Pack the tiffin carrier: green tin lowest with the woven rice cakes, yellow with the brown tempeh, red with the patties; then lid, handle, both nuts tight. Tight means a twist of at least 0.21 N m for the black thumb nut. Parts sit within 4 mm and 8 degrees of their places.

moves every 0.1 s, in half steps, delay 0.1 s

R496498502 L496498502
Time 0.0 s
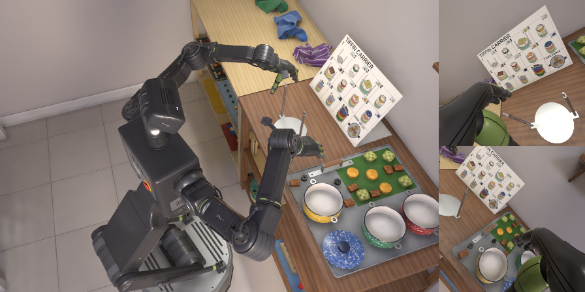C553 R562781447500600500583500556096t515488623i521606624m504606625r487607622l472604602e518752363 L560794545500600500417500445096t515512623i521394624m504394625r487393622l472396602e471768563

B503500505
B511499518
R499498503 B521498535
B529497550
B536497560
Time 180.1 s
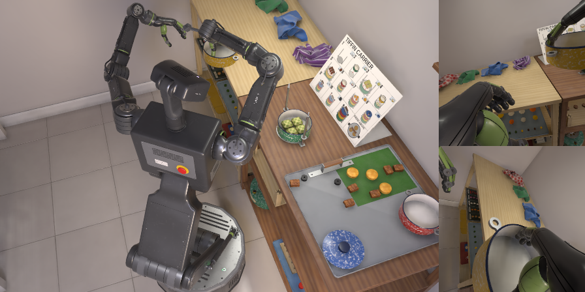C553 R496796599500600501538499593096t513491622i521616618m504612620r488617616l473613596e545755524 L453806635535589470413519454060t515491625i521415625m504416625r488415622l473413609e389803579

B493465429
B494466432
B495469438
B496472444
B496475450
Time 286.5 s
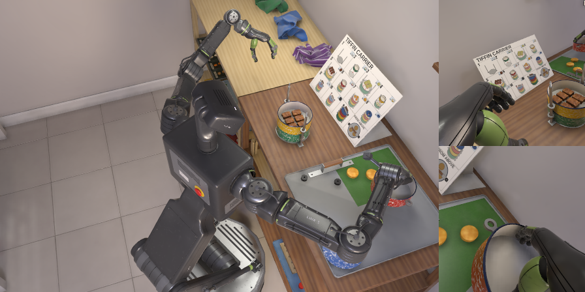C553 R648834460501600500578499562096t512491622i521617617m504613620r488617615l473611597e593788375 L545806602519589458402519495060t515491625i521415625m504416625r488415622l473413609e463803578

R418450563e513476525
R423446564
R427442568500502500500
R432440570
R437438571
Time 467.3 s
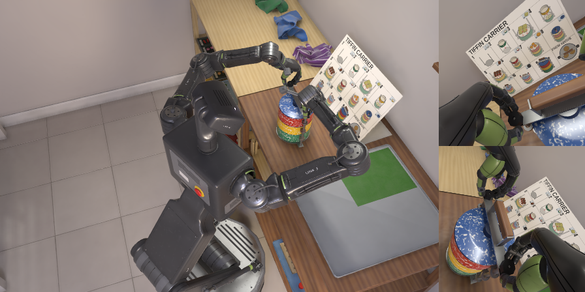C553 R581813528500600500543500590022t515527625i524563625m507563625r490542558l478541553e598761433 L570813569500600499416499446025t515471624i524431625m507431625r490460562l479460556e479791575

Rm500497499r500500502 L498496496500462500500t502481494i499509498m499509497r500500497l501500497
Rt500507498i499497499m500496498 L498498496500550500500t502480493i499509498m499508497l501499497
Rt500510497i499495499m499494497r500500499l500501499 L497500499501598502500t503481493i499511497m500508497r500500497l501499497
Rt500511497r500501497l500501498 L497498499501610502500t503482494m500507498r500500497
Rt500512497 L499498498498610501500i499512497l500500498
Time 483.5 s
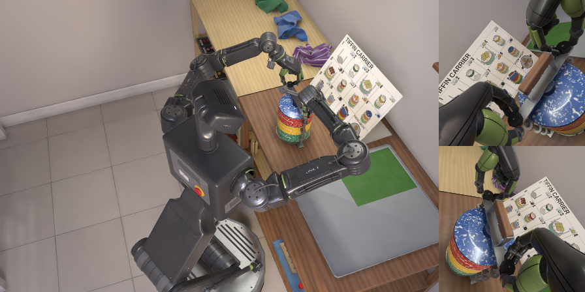C553 R581813528500600500543500590021t515527624i524563625m507562625r490543557l479541552e598761433 L569814568499600500400499505025t517472624i524432625m506432624r490460563l479461557e477795575

L499496498499392498500
Ri499497499 L501498497499392498500t498500501m501500501r500500503l500500503
L501496497500390500500t499493498i499504499m500503499r500500502l500500502
Rt501507498i500498499m500496498 L501496497500416500500t500484496i499508498m500507498r500499498l500499499
Rr500500501l500499500 L501498497500498500500t502479493i499510497m500509496r500500497l501500497
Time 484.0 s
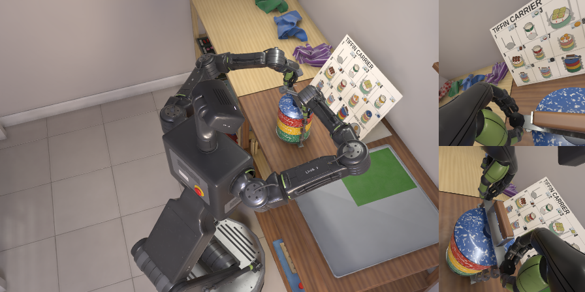C553 R581813528500600500543500591021t515527624i523563625m506562625r489543556l478542551e598761433 L570813568500600500441500420021t514471624i523434625m506435624r490460565l479461559e483791573

Rm500495498l500499501 L499498498501572502500m500507498r500500497l501499497
Rt500510498i499496499m500494498 L495498498501606502500t503481494i499511498m500508498r500500497l501499498
Rt500512497r500500499l501500500 L497498497501610502500i498511497l500500498
Ri499496499 L497498497498608501500t502483494i498512497m499508497r500500497l500500498
L498500496498606501500t501488496i499509497m500506497
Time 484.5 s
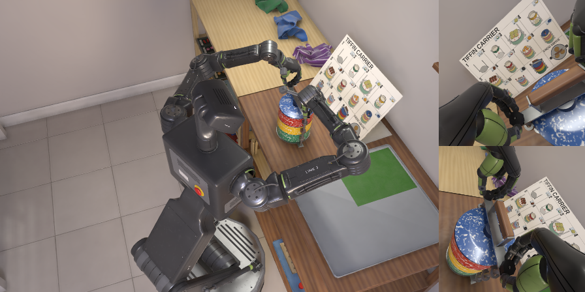C553 R581813528500600500543500590021t515527624i523562625m506562625r490543557l478541552e598761433 L570813569500600501403500477018t515468623i523433625m506436625r491460560l479460555e477794575

Rr500501499l500501499 L498500496498606501500t500496499i500503499m500502499r500500501l500500501
Rm500494497 L498498494498592501500t500501500i501498500m501498500
L498498494498520501500t500503500i500496500m500496500e506496498
L498498494500442500500m500497500
L496498495500404500500i500499500
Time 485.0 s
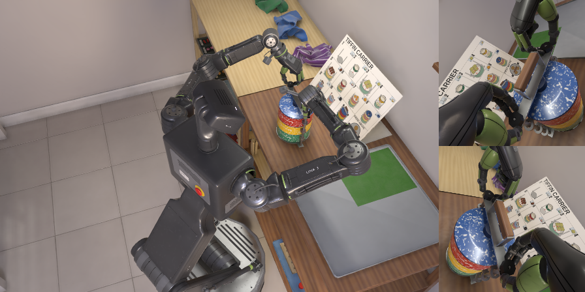C553 R581814528500600500542500591020t515527624i523562625m506562624r490543556l478542551e598761433 L570814569499600500405499531024t514471624i524431625m506433624r491460561l479460555e480795574

L498496496499396498500
L499498498499392498500
L501498497499390498500t500499501i500502500m500498501r499500505l500501504
L501498497500390500500i500504500m500498501
L501496497500396500500e564472472
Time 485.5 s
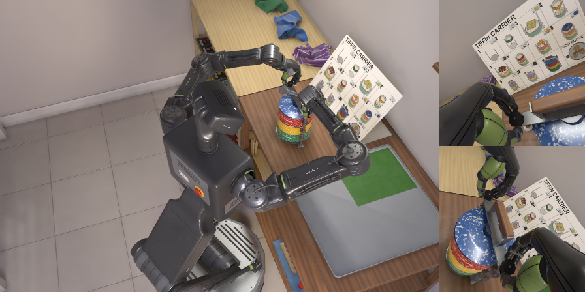C553 R581813528500600500543500590020t515527624i523563625m506562624r490543556l478542551e598761433 L570814568500600500422500438026t514472624i524431625m506431625r490460563l479461557e479792575

L499496498500464500500t501502500i500504500
L497498499501548502500t501493498i499502499m500504499
L494498501501598502500t502484495i499505498m500508497r500499497l501499498
L496500500500610500500t502477492i498509497m500511496r500500497
L498498501500610500500t501480493r500500497l501499497
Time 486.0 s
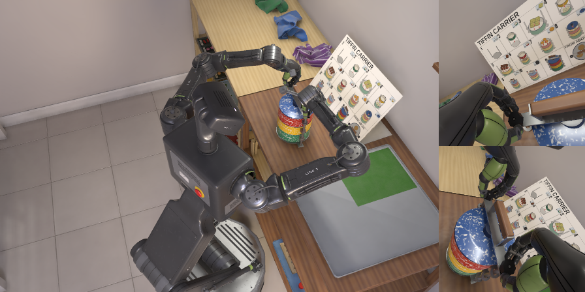C553 R581813528500600500543500591020t515527624i523563625m506562624r490543556l478542551e598762433 L570814568499600500413500451020t516469623i524434625m506433624r490459564l479461558e480791574

L498498501500608500500i499511497r500500497
L500498500499606498500t500482494l500500498
L499498498497606499500r500500497l500500498
L499498498497580499500l500500498
L498498496499538498500t500482494r500499497l500499498
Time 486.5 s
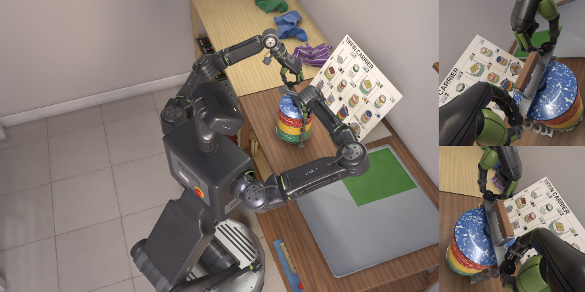C553 R581813528500600500543500590020t515527624i523563625m506562624r490543556l478542551e598762433 L570814569500600500410500543019t516468623i524435625m507434624r490460560l479460555e480795574

Le502492499
Lt499488497i499506499m499505499r500499498l500499498
Lt500486495m499506498r500499498l500499498
Lt500484495i498507498m500507498
Lt500492498i499503499m500503499r500499500l501500500
Lt501500500i501500500m501500500r500501501l500501501
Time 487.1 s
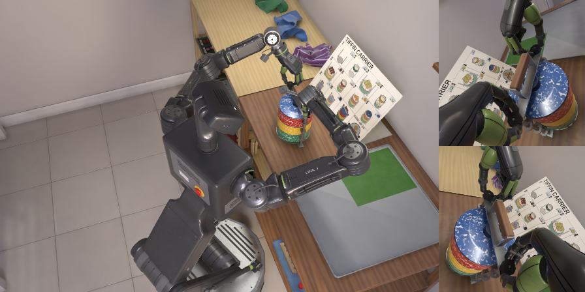C553 R581813528500600500543500590020t515527624i523563625m506562624r490543556l478542551e598761433 L570813569501600500414500551019t515468624i524435625m506434624r490458556l478458551e482794574

L499500498500478500500t501503500i501498500m500498500
L499500498500444500500i500497500m500497500
L497498499500420500500t500501500
L497496499500412500500m500499500
L499496498500412500500m500502500
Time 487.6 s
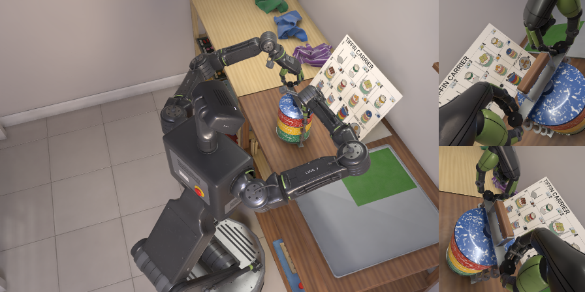C553 R581813528500600500543500590020t515527624i523563625m506562624r490543556l478542551e598761433 L569814569499600500400499502026t515472624i524431625m506430625r490459557l478459552e475794576

L501496497499412498500
L500498496499410498500
Rt499511498m500493498 L498498496500410500500m500500501r500500502l501501503
L499496498500412500500t500497501i500504501m500503501r500501509l501502507
L499498498500412500500t500497500m500504500e555476476
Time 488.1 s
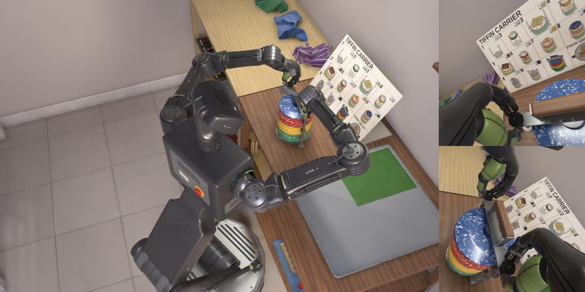C553 R581813528500600500543500590020t515527624i523563625m506562625r490543556l478542551e598761433 L570814568500600500425500434025t515472624i524432625m506432625r490459559l478460554e479791574

L499498498500436500500t500501500i500505500m500505500
Rt500510498m500495498 Li500501500m500505500
Rt499508498i500497499 Lt503486496i499507498m500505498r500499499l500500499
Ri500498500m500496499 Lt503473491i498512496m500509495r500500497l501499498
Rt499507499r500499501l501499501 Lt504466487i497516494m500513493l501499497
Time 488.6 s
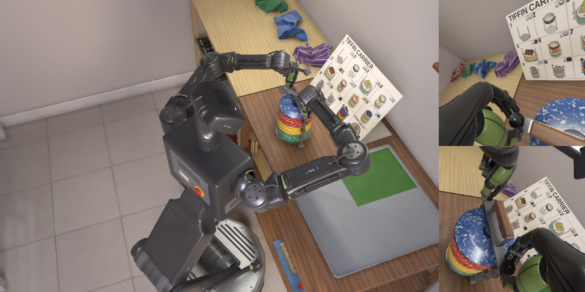C553 R581813528500600500543500590021t515527625i523563625m506562625r490543556l478542551e598761433 L570814569500600500454500411021t515471624i524435626m506436625r490460566l478461559e487787571

Rt499506499i499499500 Lt503472490i498513496m500511495r500500497
Rm500497499r500499502l501499502 Lt502478493i498511497m500509497r500500497l500500498
Rt500504499i500499500r500499502l501499502 Lr500500497l500500498
Rt500503499m500498499r500499503l500499503 Lm499509496r500500497l500500498
Ri500499500r500499503 L498498501r500500497l500499498
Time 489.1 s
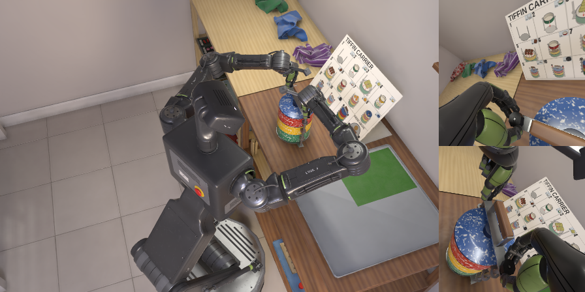C553 R581813528500600500543500590022t515526625i524563625m506563625r490542559l479540553e598761433 L570814568500600500453500412019t515470624i524435626m506436625r490460560l479460555e488787571

Rt500503499i500500499r500499503l500499503
Lt502479493r500499498l500499498
Rt500505499i500498500m500496499l501500501 Lt502476491i498512496m500510496r500499498l500499498
Rt500509498i499496499m500494498r500501499l501501499 Lt502473489i497514495m500511495
Rt500512497i499495499m500493497r500501497l501501498 L498496501500504500500t503470488i497515495m500513495r499499499l500499499
L498496501500524500500
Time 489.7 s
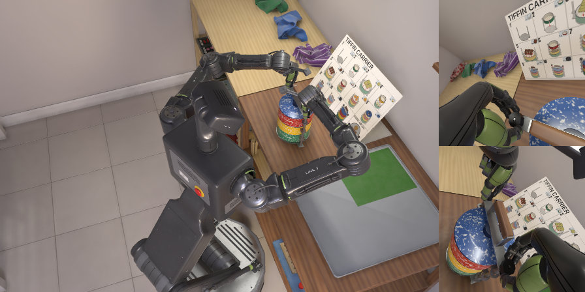C553 R581813528500600500543500590021t515527624i524563625m506563625r490541562l479540556e598761433 L570814568500600500453500412019t515470624i524436626m506436625r490459557l478459552e487787571

Rt500510498m500494498r500501497l500500498 L496496502502544499500t503469487m500513494r500499499
Rr500501497l500500498 L496498502502554499500r500498499
L498498501500556500500t502471489m500512495
Rt500509498i499497499m500495498r500501498l500501498 L498498501500554500500
Rt500508498 L498498501500554500500
